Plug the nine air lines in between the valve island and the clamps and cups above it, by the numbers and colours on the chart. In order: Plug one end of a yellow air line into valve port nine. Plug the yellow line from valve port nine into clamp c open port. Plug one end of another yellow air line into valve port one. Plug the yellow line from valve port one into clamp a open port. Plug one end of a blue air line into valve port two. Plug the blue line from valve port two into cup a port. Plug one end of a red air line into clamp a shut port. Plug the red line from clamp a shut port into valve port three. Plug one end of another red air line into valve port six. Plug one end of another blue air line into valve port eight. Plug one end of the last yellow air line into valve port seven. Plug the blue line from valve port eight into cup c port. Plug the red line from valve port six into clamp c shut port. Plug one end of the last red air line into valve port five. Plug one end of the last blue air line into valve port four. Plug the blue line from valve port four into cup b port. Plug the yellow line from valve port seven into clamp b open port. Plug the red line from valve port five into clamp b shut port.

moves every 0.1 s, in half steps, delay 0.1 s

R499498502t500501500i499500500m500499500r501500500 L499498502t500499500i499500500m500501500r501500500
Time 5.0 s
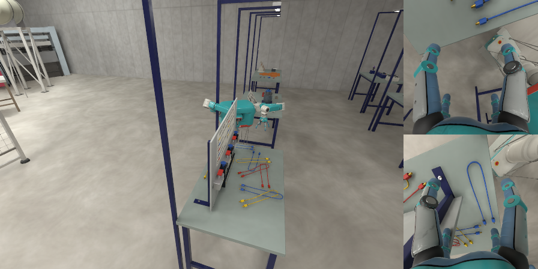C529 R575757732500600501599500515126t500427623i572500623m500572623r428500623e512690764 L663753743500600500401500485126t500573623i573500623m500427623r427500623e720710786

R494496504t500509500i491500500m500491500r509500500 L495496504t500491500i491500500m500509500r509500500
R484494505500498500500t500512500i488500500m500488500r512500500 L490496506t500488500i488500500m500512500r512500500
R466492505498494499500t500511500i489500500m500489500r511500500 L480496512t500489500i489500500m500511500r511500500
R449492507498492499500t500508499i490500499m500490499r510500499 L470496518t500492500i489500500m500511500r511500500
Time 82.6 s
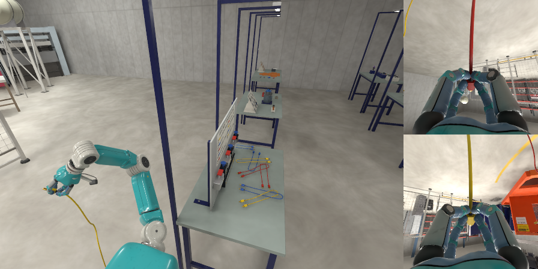C529 R364640387433573486464452420013t500491621i509500621m500517623r483500623e422651442 L336640296452573548486548413012t500509621i509500621m500483623r483500623e354652220

B446500549
B444500551
B442500552
Ri473500478m500468477r532500477 B440500554
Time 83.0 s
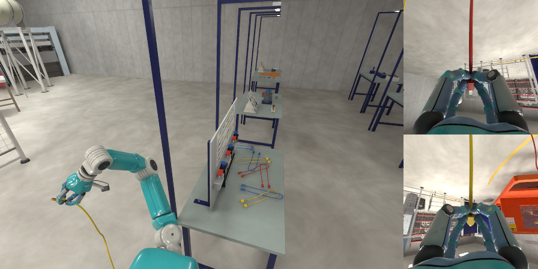C529 R381640375435573480471452417013t500491621i509500621m500517623r483500623e434651435 L361640282448573544494548413012t500509621i509500621m500483623r483500623e385652208

R500498500i474500479m500469478r531500478 B437500556
Ri473500478m500468477r532500477 L503498499 B436499558
Ri474500479m500469478r531500478 B434499559
B432499560
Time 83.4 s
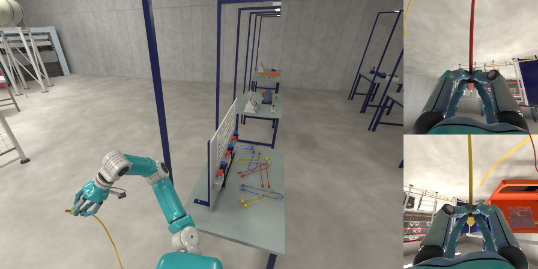C529 R401640363437573473480452415013t500491621i509500621m500517623r483500623e447651428 L392640268443573538503548412012t500509621i509500621m500483623r483500623e422652198

B431500560
B429499562
B427499564
Ri473500478m500468477r532500477 B427499564
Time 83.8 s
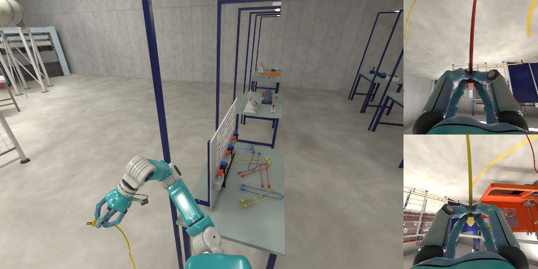C529 R429640351441573465492452413013t500491621i509500621m500517623r483500623e468651421 L432640256439573530515548414012t500509621i509500621m500483623r483500623e477652190

B426499565
B425498568
Ri474500479m500469478r531500478 B425498567
R500498500i473500478m500468477r532500477 B424497568
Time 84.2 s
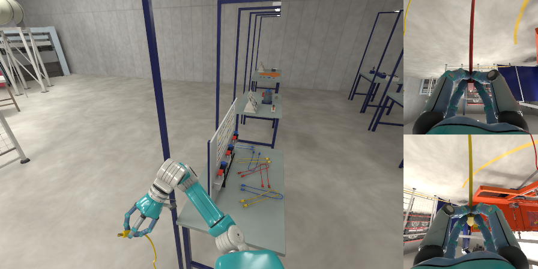C529 R453640344445573459501452412013t500491621i509500621m500517623r483500623e482651419 L466640250436573523524548416012t500509621i509500621m500483623r483500623e512652189

Ri474500479m500469478r531500478 B424498566
B423498567
B422497568
B423497568
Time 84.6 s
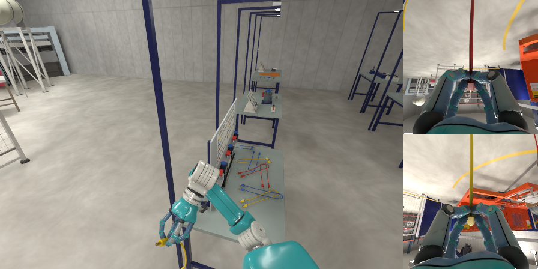C529 R481640339451573452513452413013t500491621i509500621m500517623r483500623e501651416 L507640247433573515535548420012t500509621i509500621m500483623r483500623e560652193

B423497567
Lt500482487i471500477m500532477r532500477 B422496567
Ri473500478m500468477r532500477 Li472500478m500531478r531500478 B422496566
Ri474500479m500469478r531500478 Li471500477m500532477r532500477 B423497564
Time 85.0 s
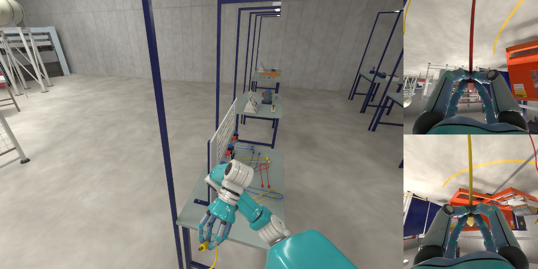C529 R510640337458573446524452416013t500491621i509500621m500517623r483500623e519651416 L548640250432573506545548425012t500509621i509500621m500483623r483500623e608652203

Ri473500478m500468477r532500477 Lt500483488i472500479m500531479r531500479 B424497564
Ri474500479m500469478r531500478 B424496566
Ri473500478m500468477r532500477 Lm500531478 B424496564
Ri474500479m500469478r531500478 Lt500480486i470500475m500534475r534500475 B426497561
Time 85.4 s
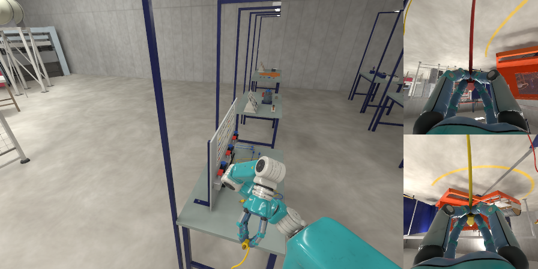C529 R542640339466573441536452420013t500491621i509500621m500517623r483500623e541651420 L592640258432573496556548432012t500509621i509500621m500483623r483500623e664652223

Ri473500478m500468477r532500477 Lt500479485i468500473m500535473r535500473 B428497560
Ri474500479m500469478r531500478 Lt500483488i472500478m500531478r531500478 B429497560
Rt500521485i471500476m500466475r534500475 B431497558
Rt500518487i474500479m500469478r531500478 B432497556
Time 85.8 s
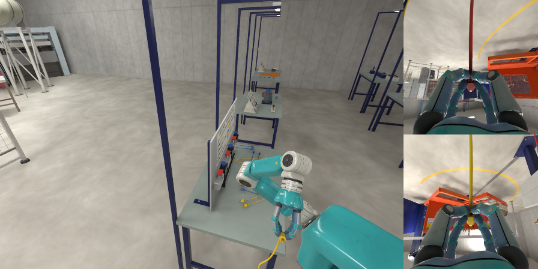C529 R565640344473573438544452424013t500491621i509500621m500517623r483500623e553651423 L623641269433573489563548439012t500509621i509500621m500483623r483500623e693652239

B434498555
B437498553
Rt500519487i473500478m500468477r532500477 B439498553
Ri474500479m500469478r531500478 B441498551
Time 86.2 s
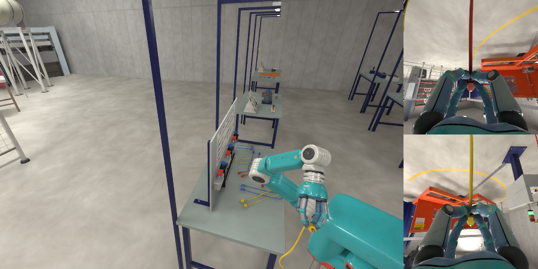C529 R588640352480573435552452430013t500491621i509500621m500517623r483500623e568651429 L654640283434573482569548446012t500509621i509500621m500483623r483500623e727652261

Lt500481486i470500475m500534475r534500475 B444499548
Lt500479485i468500473m500535473r535500473 B447499547
Lt500483488i472500478m500531478r531500478 B449499547
Ri473500479m500468477r532500477 L499498497 B452499545
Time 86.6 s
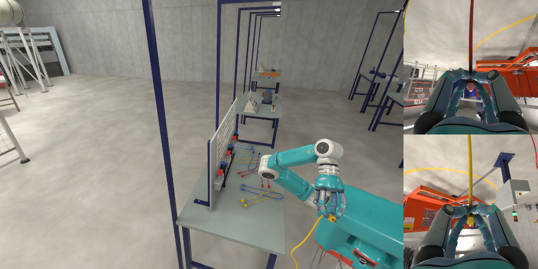C529 R606640360486573433559452435013t500491621i509500621m500517623r483500623e580651436 L678640298436573476573548452012t500509621i509500621m500483623r483500623e754652283

Rm500469478r531500478 Lt500482487i471500477m500532477r532500477 B455500542
Lt500483488i472500478m500531478r531500478 B458500541
B461500541
Ri473500478m500468477r532500477 B464500539
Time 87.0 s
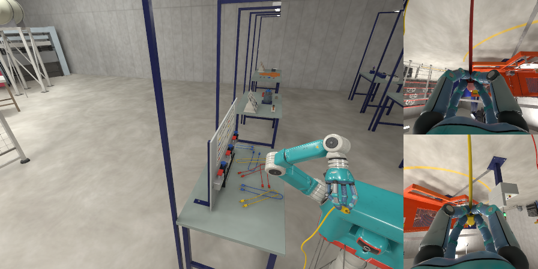C529 R622640370491573432564452440013t500491621i509500621m500517623r483500623e591651444 L699640313438573471577548458012t500509621i509500622m500483623r483500623e778652307

B467501537
R499498502i474500479m500469478r531500478 B470501535
Ri473500478m500468477r532500477 B473501535
Ri474500479m500469478r531500478 B477502533
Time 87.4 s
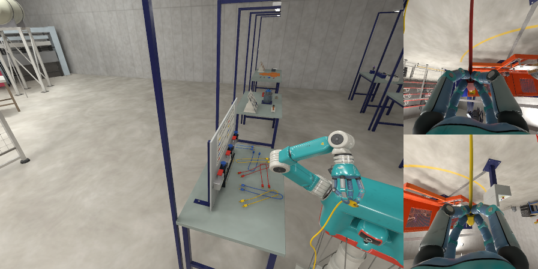C529 R630640375494573432566452442013t500491621i509500621m500517623r483500623e596651447 L709640322440573468579548462012t500509621i509500622m500483623r483500623e788652318

B480502529
B483503526
Ri473500479m500468477r532500477 L499498502 B487503522
Rm500469478r531500478 B491504518
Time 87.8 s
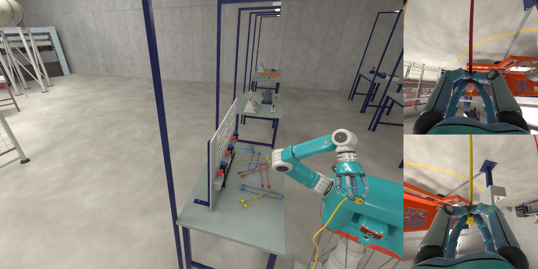C529 R636640378497573432569452445013t500491621i509500621m500517623r483500623e599651449 L717640329441573465580548465012t500509621i509500622m500483623r483500623e797652329

R501498503 L499498502 B494504514
hold
hold
L501496503
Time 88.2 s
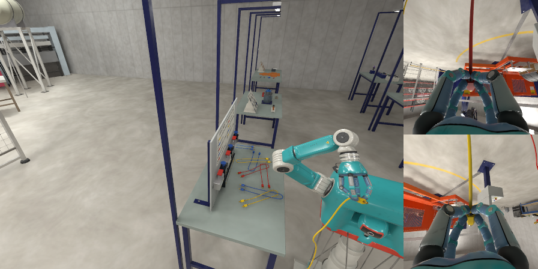C529 R638640377499573432570452447013t500491621i509500621m500517623r483500623e599651448 L721640330442573464581548467012t500509621i509500622m500483623r483500623e801652333

hold
hold
hold
B500500500
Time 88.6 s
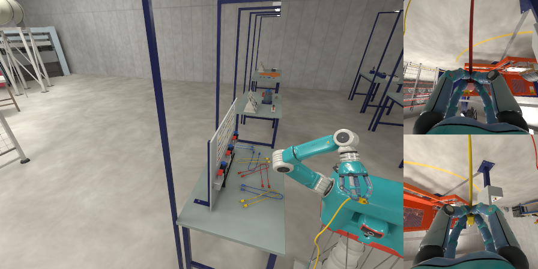C529 R638640377499573432570452447013t500491621i509500621m500517623r483500623e599651447 L721640330442573464581548467012t500509621i509500622m500483623r483500623e801652333

Rt500520486i472500477m500467476r533500476 B498500498
Rt500518487i474500479m500469478r531500478 B491500493
B481500485
B471500480
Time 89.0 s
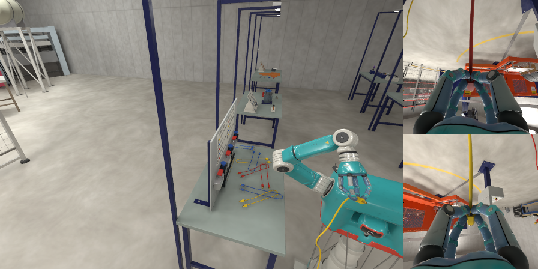C529 R638641380498573432569452446013t500491621i509500621m500517623r483500623e600651450 L720641331442573465581548466012t500509621i509500622m500483623r483500623e801652334

B463499475
R504496509 B455498468
R501498503 B447498458
R502496505t500520486i472500478m500467476r533500476 L500496504 B442499448
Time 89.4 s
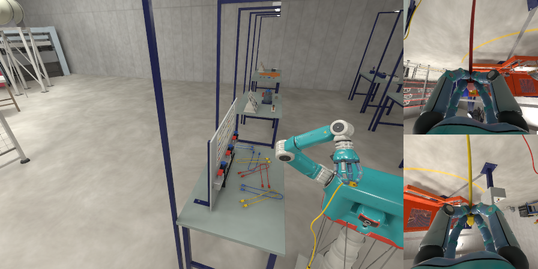C529 R645640401493573432565452441013t500491621i509500621m500517623r483500623e610651471 L723640347439573469578548460012t500509621i509500622m500483623r483500623e803652342

Rt500518487i474500479m500469478r531500478 B437498441
B433498438
R502498501 Lt500481487i470500476m500533476r533500477 B431498431
Lt500483488i472500478m500531478r531500479 B431498424
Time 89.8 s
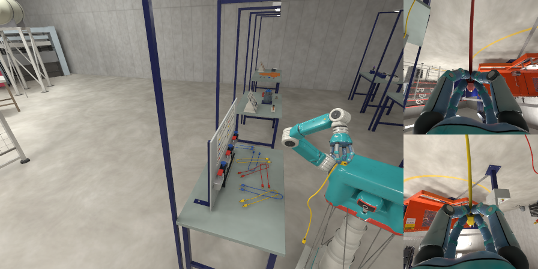C529 R658640434485573434557452434013t500491621i509500621m500517623r483500623e631651506 L728640370436573477573548451012t500509621i509500622m500483623r483500622e807652355

L501498503 B432499423
Lr531500478 B434499421
B438499422
B444499425
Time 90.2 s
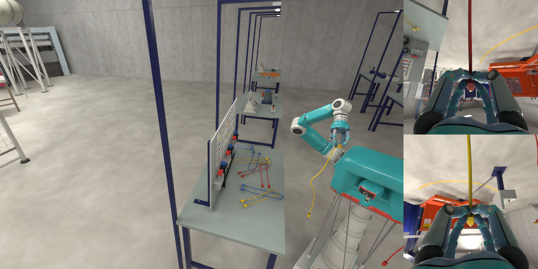C529 R675640468475573436548452426013t500491621i509500621m500517623r483500623e659651542 L736640395433573486565548441012t500509621i510500622m500483623r483500623e811652368

B451499430
Rt500520486i472500478m500467476r533500476 B458499437
Rt500518487i474500480m500469478r531500478 B466498445
B475498453
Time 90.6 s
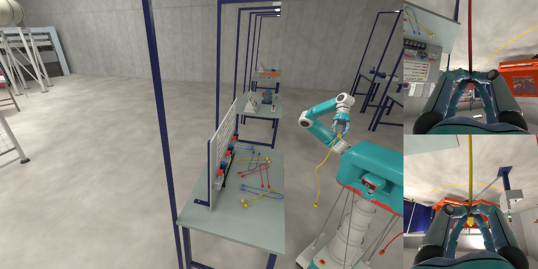C529 R689640491468573439539452422013t500491621i509500621m500517623r483500623e683651569 L741640412432573493558548434012t500509621i510500622m500483623r483500623e813652377

R497500496 B485498460
R495500497 B495497471
B505497479
L500498496 B516497480
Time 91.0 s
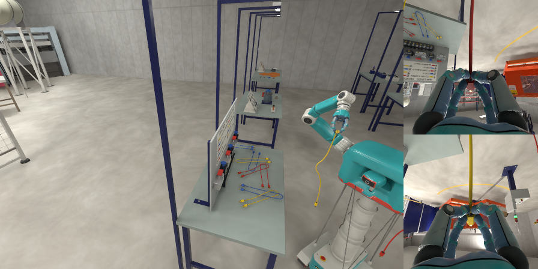C529 R692640502463573442533452419013t500491621i509500621m500517623r483500623e695651581 L738640419432573499552548430012t500509621i510500622m500483623r483500623e809652380

B527497480
B536497479
R495500497t500519487i473500479m500468477r532500477 Lt500482487i471500477m500532477r532500477 B545498474
Rm500469478r531500478 Lt500483488i472500478m500531478r531500478 B554497466
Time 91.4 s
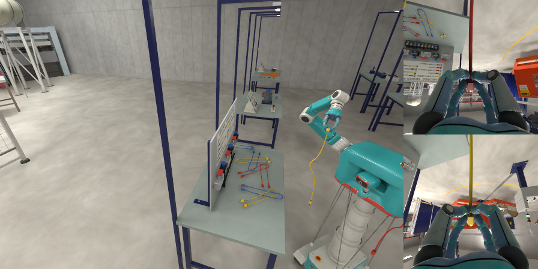C529 R681640507458573446524452416013t500491621i509500621m500517623r483500623e693651586 L718640420432573506545548425012t500509621i510500622m500483623r483500623e787652374

L496500500 B560496459
Ri474500480 B564496454
R498498504 B567495451
B568494452
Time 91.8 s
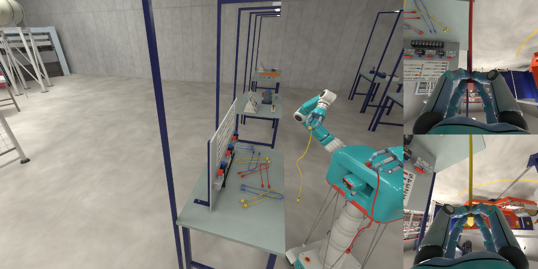C529 R659640515449573454509452413013t500491621i509500621m500517623r483500623e684651590 L680640422434573518532548418012t500509621i510500622m500483623r483500623e744652366

Ri473500479m500468477r532500477 B568493456
Ri474500480m500469478r531500478 B567492458
B562492462
B557491468
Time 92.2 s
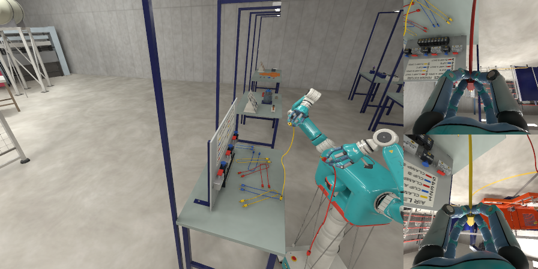C529 R636640528442573465492452413013t500491621i509500621m500517623r483500623e676651597 L640640433439573530515548414012t500509621i510500622m500483623r483500623e691652366

Ri473500479m500468477r532500477 B550490475
Ri474500480m500469478r531500478 B542489483
R503498499 L505496498 B533488491
Ri473500479m500468477r532500477 B522487500
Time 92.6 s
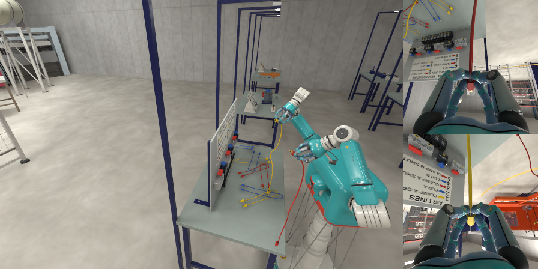C529 R621640539438573473481452414013t500491621i509500621m500517623r483500623e670651603 L612640444443573538504548412012t500509621i510500622m500483623r483500623e651652372

Ri474500480m500469478r531500478 B511486510
hold
hold
hold
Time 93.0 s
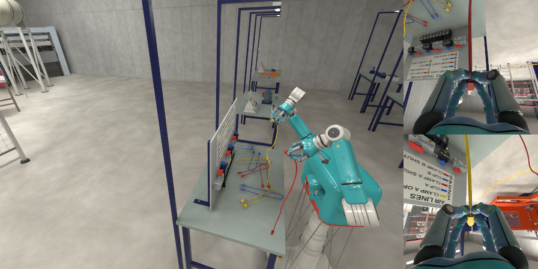C529 R616640539437573473481452414013t500491621i509500621m500517623r483500623e665651604 L608640444443573538504548412012t500509621i510500622m500483623r483500623e643652373

hold
hold
hold
hold
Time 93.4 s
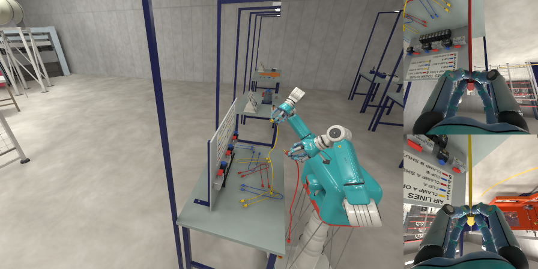C529 R616640538438573472482452414013t500491621i509500621m500517623r483500623e663651603 L608640444443573537505548412012t500509621i510500622m500483623r483500623e644652372

hold
hold
B500500500
hold
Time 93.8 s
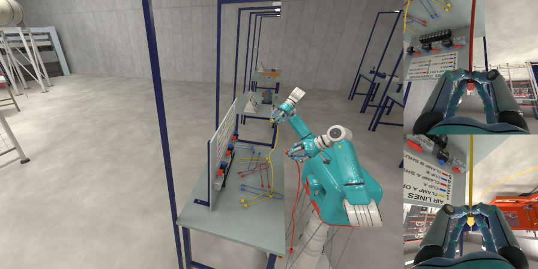C529 R616640538438573472482452414013t500491621i509500621m500517623r483500623e663651603 L608640444443573537505548412012t500509621i510500622m500483623r483500623e644652372

hold
hold
hold
hold
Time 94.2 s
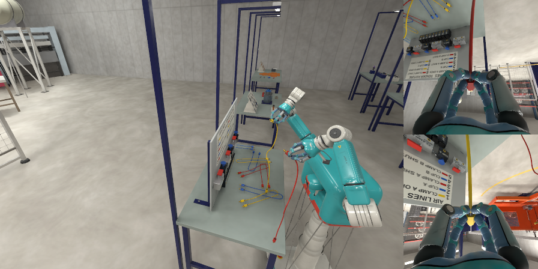C529 R616640538438573472482452414013t500491621i509500621m500517623r483500623e663651603 L608640444443573537505548412012t500509621i510500622m500483623r483500623e644652372

hold
hold
hold
hold
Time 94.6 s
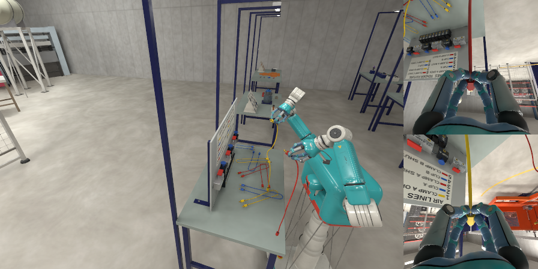C529 R616640538438573472482452414013t500491621i509500621m500517623r483500623e663651603 L608640444443573537505548412012t500509621i510500622m500483623r483500623e645652372

hold
R502498501
hold
hold
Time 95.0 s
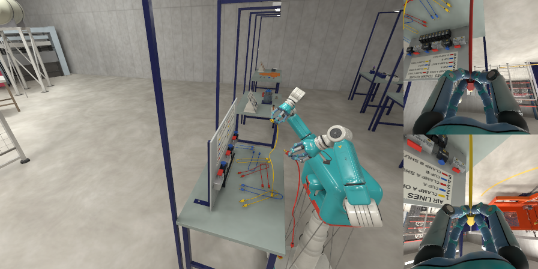C529 R616640538438573472482452414013t500491621i509500621m500517623r483500623e663651603 L608640444443573537505548412012t500509621i510500622m500483623r483500623e645652372

hold
hold
hold
hold
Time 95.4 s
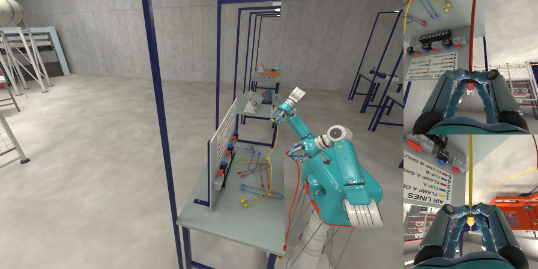C529 R616640538438573472482452414013t500491621i509500621m500517623r483500623e663651603 L608640444443573537505548412012t500509621i510500622m500483623r483500623e645652372

hold
hold
hold
hold
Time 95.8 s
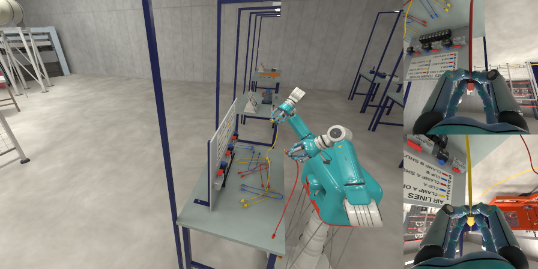C529 R616640538438573472482452414013t500491621i509500621m500517623r483500623e663651603 L608640444443573537505548412012t500509621i510500622m500483623r483500623e645652372

hold
hold
hold
hold
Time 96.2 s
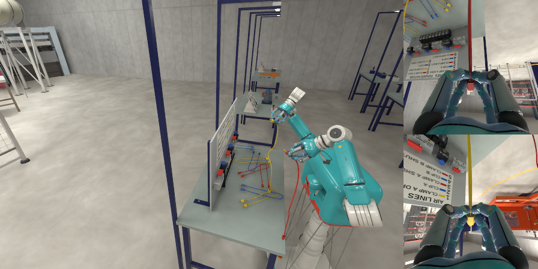C529 R616640539438573472482452414013t500491621i509500621m500517623r483500623e663651603 L608640444443573537505548412012t500509621i510500622m500483623r483500623e644652372

hold
hold
hold
hold
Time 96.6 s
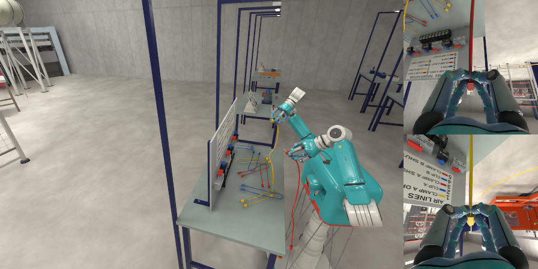C529 R616640539438573472482452414013t500491621i509500621m500517623r483500623e663651603 L608640444443573537505548412012t500509621i510500622m500483623r483500623e644652372

hold
hold
hold
hold
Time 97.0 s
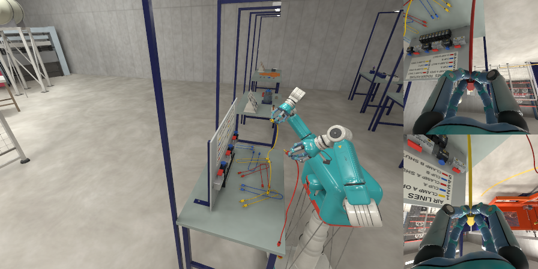C529 R616640539438573472482452414013t500491621i509500621m500517623r483500623e663651603 L608640444443573537505548412012t500509621i510500622m500483623r483500623e644652372

hold
hold
hold
hold
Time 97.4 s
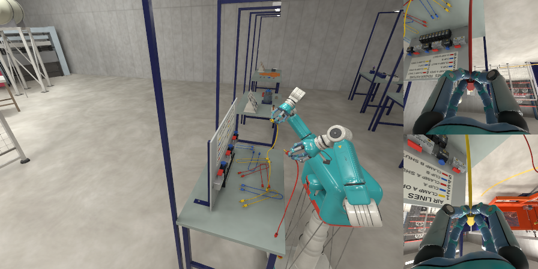C529 R616640539438573472482452414013t500491621i509500621m500517623r483500623e663651603 L608640444443573537505548412012t500509621i510500622m500483623r483500623e644652372

hold
hold
hold
hold
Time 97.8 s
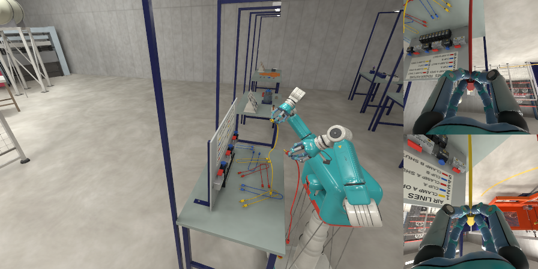C529 R616640539438573472482452414013t500491621i509500621m500517623r483500623e663651603 L608640444443573537505548412012t500509621i510500622m500483623r483500623e644652372

hold
hold
hold
hold
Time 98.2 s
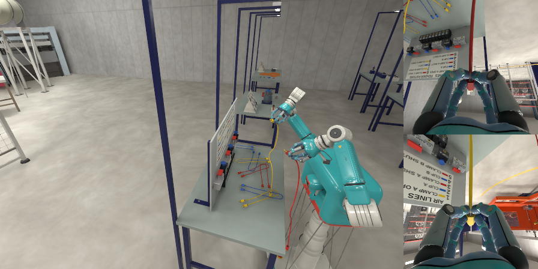C529 R616640539438573472482452414013t500491621i509500621m500517623r483500623e663651603 L608640444443573537505548412012t500509621i510500622m500483623r483500623e644652372

hold
hold
hold
hold
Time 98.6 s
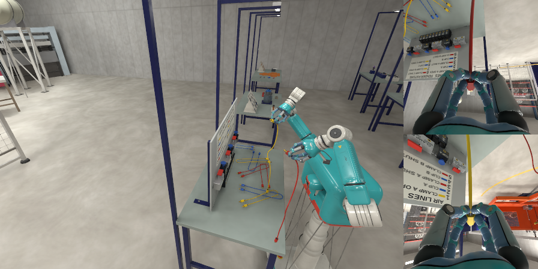C529 R616640539438573472482452414013t500491621i509500621m500517623r483500623e663651603 L608640444443573537505548412012t500509621i510500622m500483623r483500623e644652372

hold
hold
hold
hold
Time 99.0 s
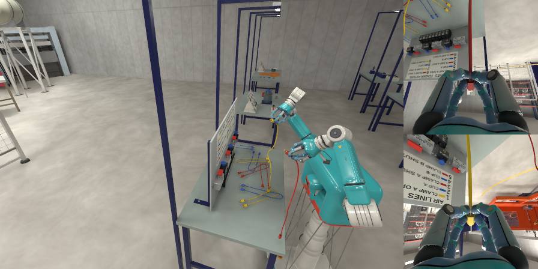C529 R616640539438573472482452414013t500491621i509500621m500517623r483500623e663651603 L608640444443573537505548412012t500509621i510500622m500483623r483500623e644652372

hold
hold
hold
hold
